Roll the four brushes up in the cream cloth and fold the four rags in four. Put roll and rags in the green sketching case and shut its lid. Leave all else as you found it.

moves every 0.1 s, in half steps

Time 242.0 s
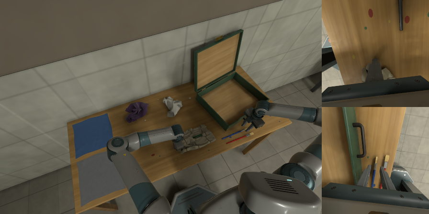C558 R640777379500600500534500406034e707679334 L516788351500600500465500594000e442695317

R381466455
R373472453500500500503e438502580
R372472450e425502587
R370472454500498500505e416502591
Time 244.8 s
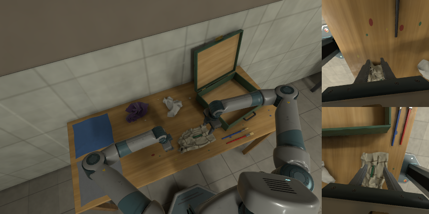C558 R571764373500600500535500406060e655679375 L508773348529595511465500594044e421691297

L468468492513500464500
L473472495512500470500
L484482496508500482500
L492490498
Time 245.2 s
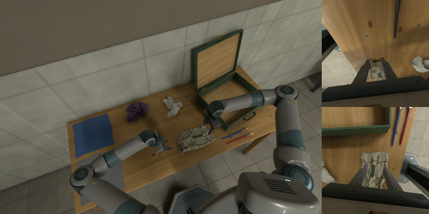C558 R571764372500600500535500406060e654679375 L504769348543589517465499594044e412693282

hold
hold
hold
hold
L506506501503500495500
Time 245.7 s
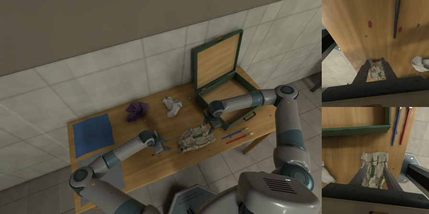C558 R571764373500600500535500406060e654679375 L504769348544588517465499594044e411693281

L511514504504500489500
L519528511507502483500
L525536516510502478497
L529542518512502474500
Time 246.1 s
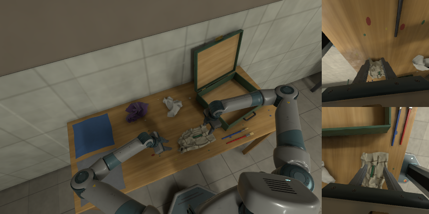C558 R571764373500600500535500406060e654679375 L506772349551584519466499594041e412698279

L532544520513502473500
L532544517514502471500
L532544517513502473500
L525538516511500476500
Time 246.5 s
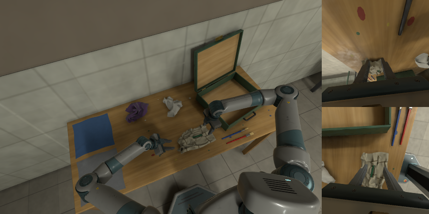C558 R571764373500600500535500406060e654679375 L511780353564573523467498594041e413708276

L520528513510500482500
L512516507507500488500
hold
hold
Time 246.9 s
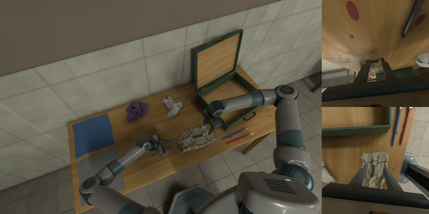C558 R571764373500600500535500406060e654679375 L514784355570567526467497594041e415714275

L501500498
hold
hold
R475502491499500506497
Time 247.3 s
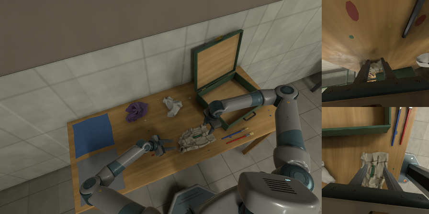C558 R571764373500600500535500406060e654679375 L514784355570566526467497594041e415714274

R449508481497500510495
R415514472493500517500
R392518464493500521497
R376520459491500525500e434540516
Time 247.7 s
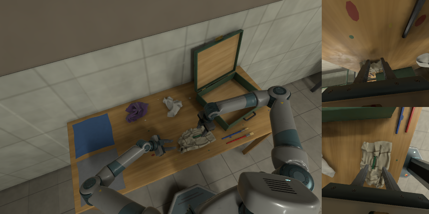C558 R557766368491599496535500406052e648683377 L514784355570566526467497594041e415714274

R373522458493500526500e431542514
R377526458491500525500e428544511
R384530462493500521497
R400542466496500516500
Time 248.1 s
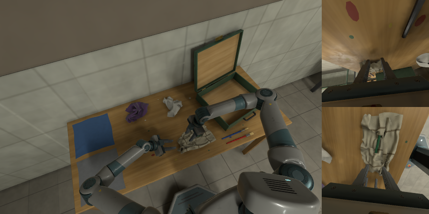C558 R537771362479597491535499406049e636690379 L514784355570566526467497594041e415714274

R414554469
R432560474
R446560477
R465552485
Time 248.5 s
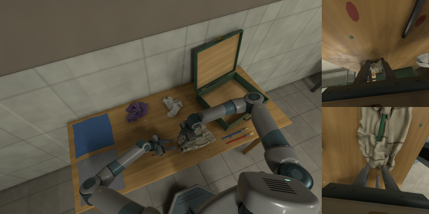C558 R525781357476597491535500406049e625698379 L514784355570566526467497594041e415714274

R482544490
R493536496
R499528497
R501516498500500500497
